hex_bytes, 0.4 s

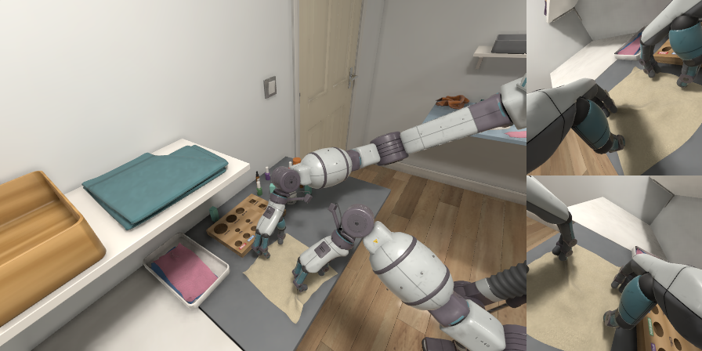R -29 721 590, 3 100 -7, -73 -2 -69, 56, tips 21 20 153, 30 96 155, 6 96 155. L 90 720 462, -5 100 5, 89 3 45, 55, tips 21 -21 153, 30 -96 155, 6 -96 155. Base. Camera 755, -5 57 82, 100 9 0

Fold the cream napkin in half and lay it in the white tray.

7F58EA86580080080082E80C7FD8008008108007FF81180178E7058618067F97A78317FF8148008007EF8008007ED800800800800
